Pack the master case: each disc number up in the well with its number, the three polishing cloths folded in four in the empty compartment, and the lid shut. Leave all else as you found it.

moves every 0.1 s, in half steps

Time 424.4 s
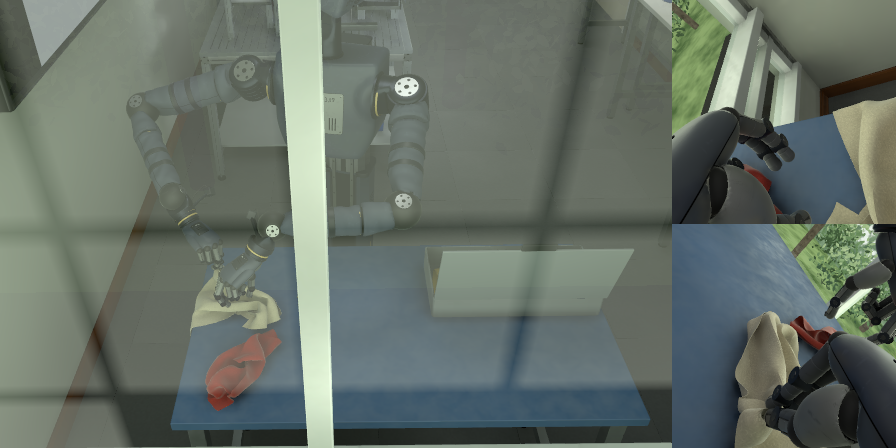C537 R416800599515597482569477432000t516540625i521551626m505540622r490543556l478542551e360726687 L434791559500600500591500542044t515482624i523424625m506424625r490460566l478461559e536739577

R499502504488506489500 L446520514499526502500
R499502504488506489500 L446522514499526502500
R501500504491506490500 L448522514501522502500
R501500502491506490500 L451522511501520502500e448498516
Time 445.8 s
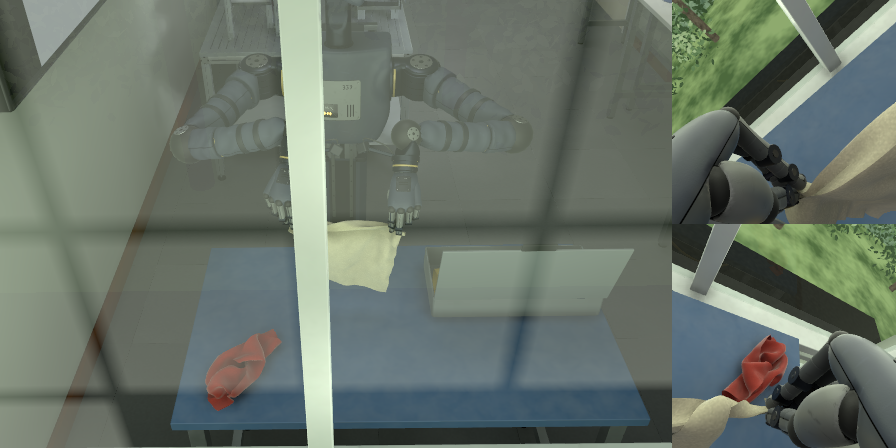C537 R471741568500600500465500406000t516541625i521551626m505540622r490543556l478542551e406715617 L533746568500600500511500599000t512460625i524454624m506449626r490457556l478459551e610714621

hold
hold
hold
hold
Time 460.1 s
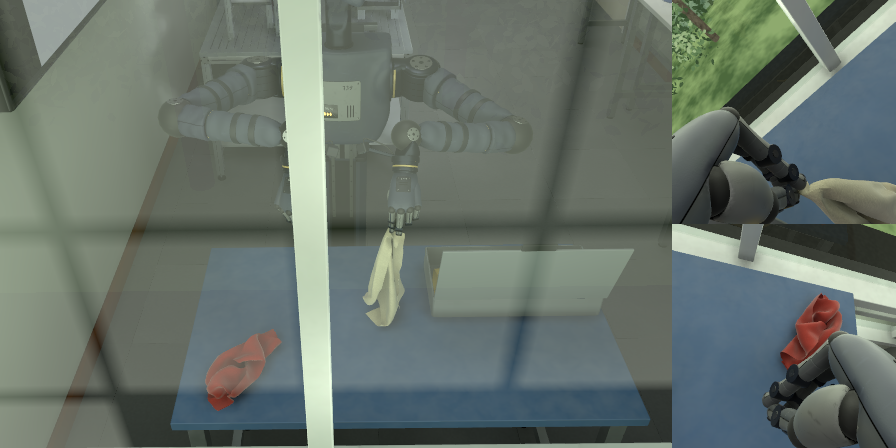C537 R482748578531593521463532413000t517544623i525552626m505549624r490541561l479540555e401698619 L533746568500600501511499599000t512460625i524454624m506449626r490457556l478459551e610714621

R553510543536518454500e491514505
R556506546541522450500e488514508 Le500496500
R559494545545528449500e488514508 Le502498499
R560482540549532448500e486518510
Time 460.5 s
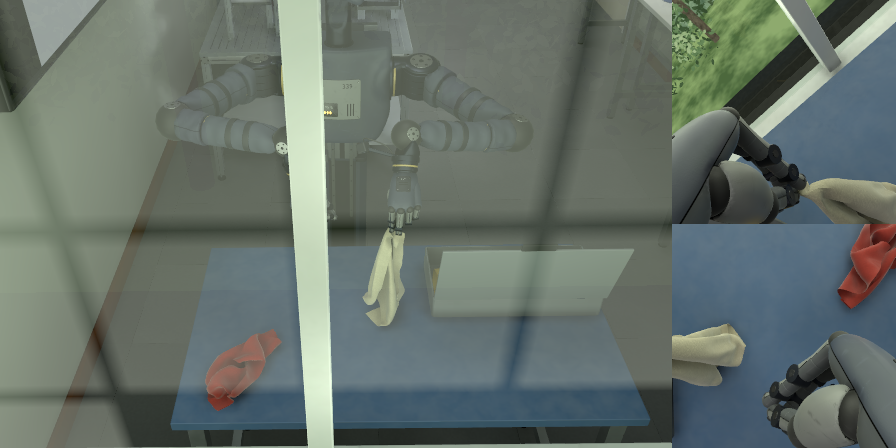C537 R496748588565567536468568434000t517544623i525552626m505549624r490541561l479540555e399701621 L533746568500600500511500599000t512460625i524454624m506449626r490457556l478459551e610713621

R560466532554538444500e486518510 Le500504500
R554456521560542442500e483518512
R548446508564546443500e484518511
R539440492569552444500e483524513
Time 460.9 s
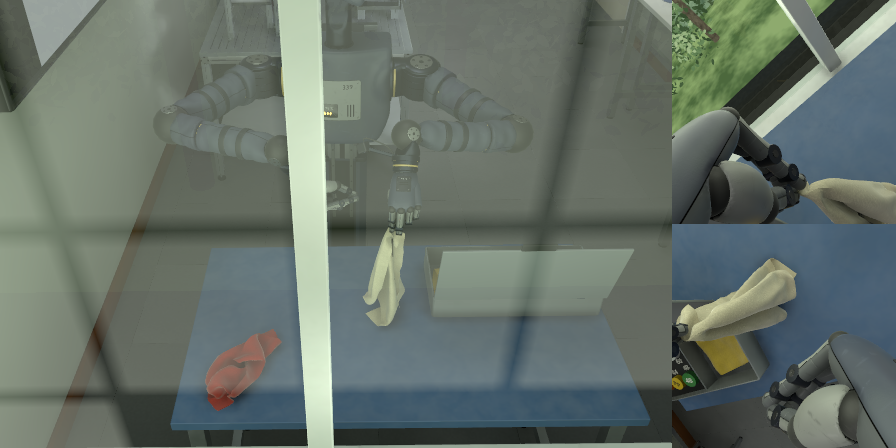C537 R508739593591524533485595471000t517544623i525552626m505549624r490541561l479540555e396705622 L533746568500600500511500599000t512460625i524454624m506449626r490457556l478459551e610714621

R528436475575554444500e485526513
R517438459579556445500e485522513
R509442447580556447500e490518509
R502448437581556449500e492522509
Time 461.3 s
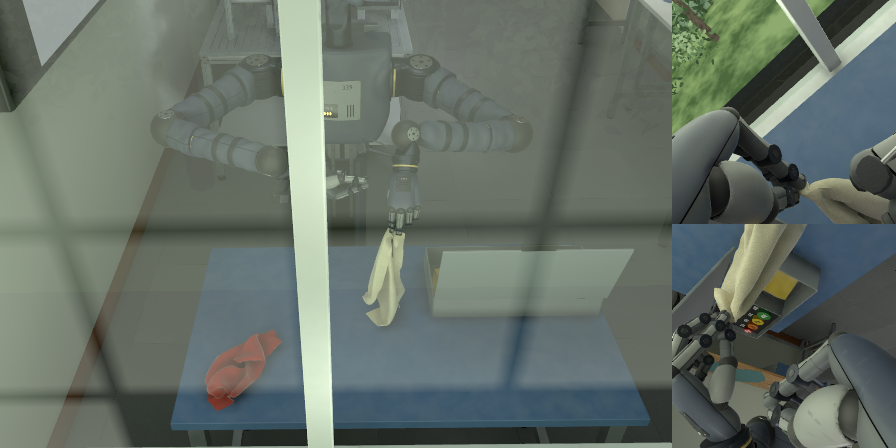C537 R514722583595474486529590531000t517544623i525552626m505549624r490541561l479540555e393708625 L533746568500600500511500599000t512460625i524454624m506449626r490457556l478459551e610714621

R493460429581554450500e497522505
R483480424582554454500e497522505
R472500421583554458500e497520505
R462522424587554461500e497518505
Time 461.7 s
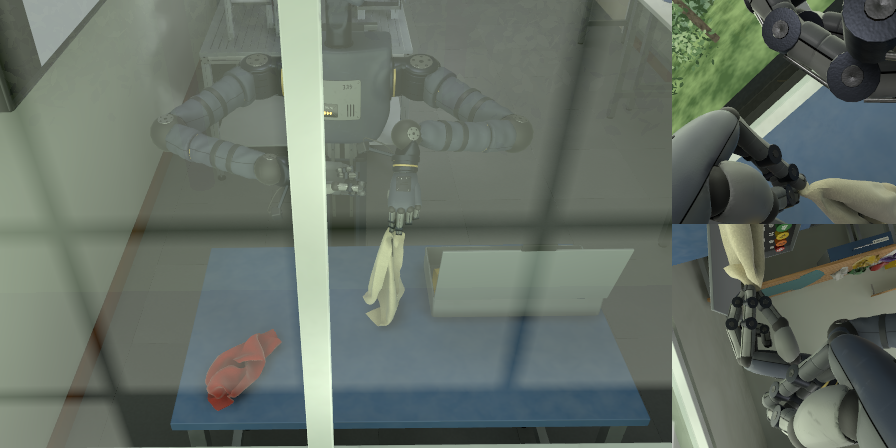C537 R510717565568472433571545553000t517544623i525552626m505549624r490541561l479540555e392712626 L533746568500600500511500599000t512460625i524454624m506449626r490457556l478459551e610714621

R456542430588552465500
R453560441587550470500
R451576454586550472500
R452586471583548477500e496520507
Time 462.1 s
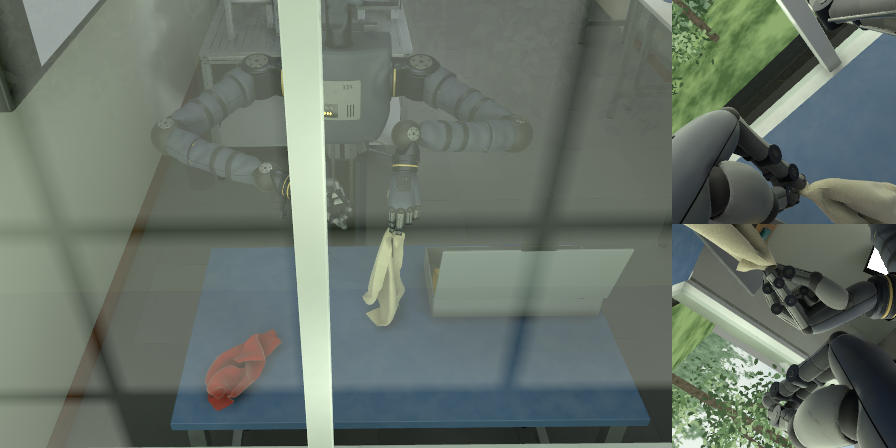C537 R499731551535515407594495534000t517544623i525552626m505549624r490541561l479540555e392715627 L533746568500600500511500599000t512460625i524454624m506449626r490457556l478459551e610714621

R455592489582544482500e496520507
R459596504579540485500
R464596519576538488500
R467588531572536489500e499512504
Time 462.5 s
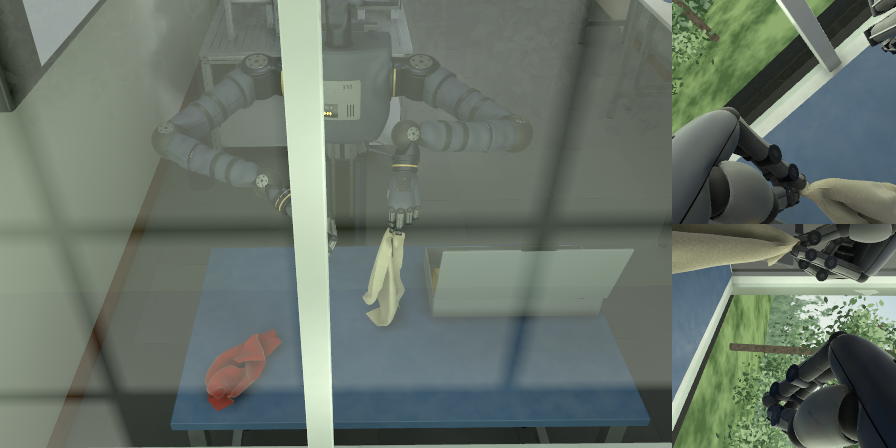C537 R489753551512564424597475494000t517544623i525552626m505549624r490541561l479540555e391719628 L533746568500600500511500599000t512460625i524454624m506449626r490457556l478459551e610714621

R473580542569532492500e499514504
R476572547563528496500e497512505
R480562550558524497500
R484552551551520497500
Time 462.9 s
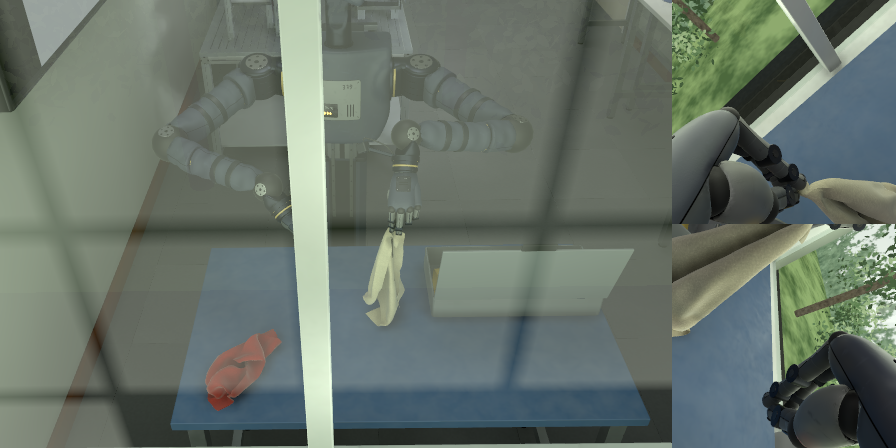C537 R483770562503592461591481463000t517544623i525552626m505549624r490541561l479540555e391721629 L533746568500600500511500599000t512460625i524454624m506449626r490457556l478459551e610714621

R488544552546518499500
R491536547540514501500
R493526540534510500500
R495518533527508500500
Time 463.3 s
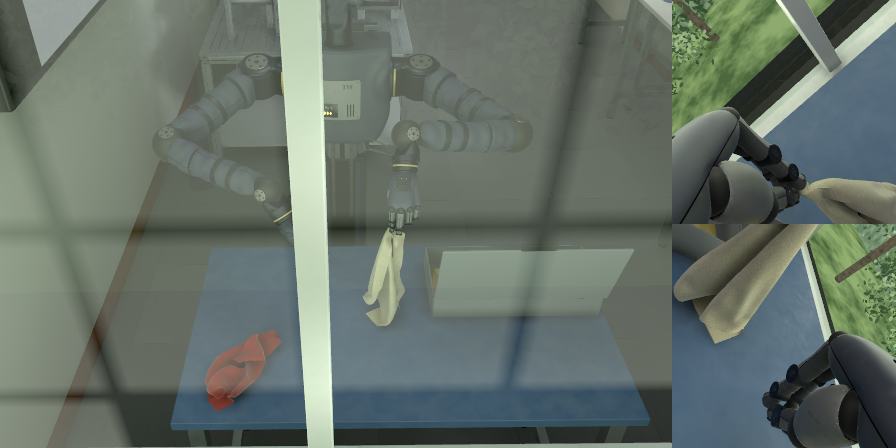C537 R481779573501599490586494449000t517544623i525552626m505549624r490541561l479540555e391722629 L533746568500600500511500599000t512460625i524454624m506449626r490457556l478459551e610714621

R495514525519506501500
R496508516513504500500
R498504509
hold
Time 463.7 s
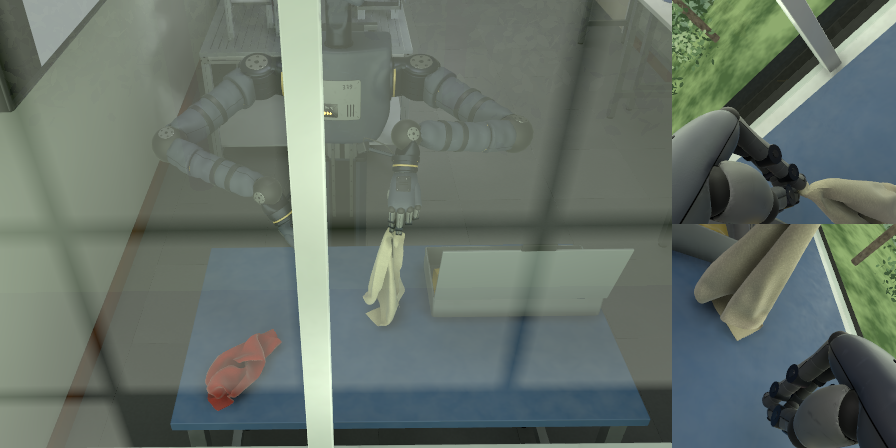C537 R480781578500600500584500446000t517544623i525552626m505549624r490541561l479540555e391722630 L533746568500600500511500599000t512460625i524454624m506449626r490457556l478459551e610714621

hold
hold
R502500499501504498500t499498500i500502500m500503501
R503500497503508497500t499481502i503515502m501519503r500500502l500500502
R505502496503510495500t499465502i501533501m501531502r500498503l500499503
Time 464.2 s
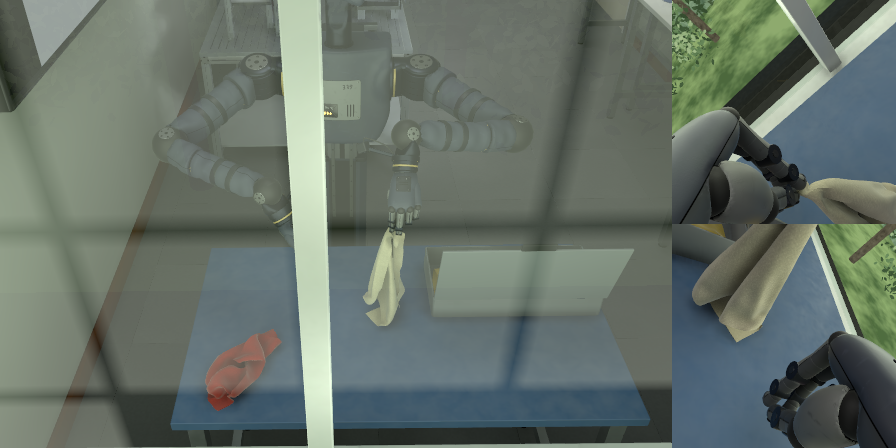C537 R480781578501600501583500445000t516543623i525553626m505550625r490541561l479540555e391723630 L533746568500600500511500599000t512460625i524454624m506449626r490457556l478459551e610714621

R509504495504512493500t500461500i499535499m500532500r500499505
R511506495508516491500i498520499m500522499r500499503l500500502
R511506495509520489500i498511498m500514499l500500502
R510506493507522489500t499496500
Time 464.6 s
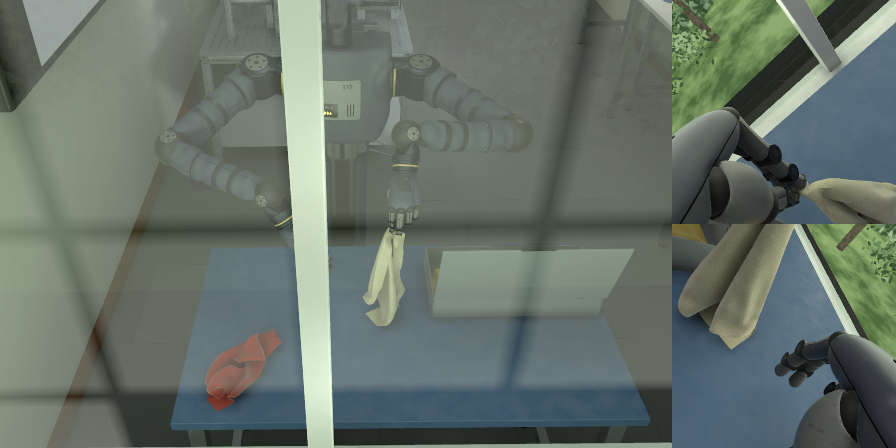C537 R483782576508599506576498435070t516502624i525588627m506587626r490540566l479539559e392725630 L533746568500600500511500599000t512460625i524454624m506449626r490457556l478459551e610714621

R510506493507522489500
R513506494509522489500t499501500i499501499
R513506494509522489500t500501500
R513508494507520488500
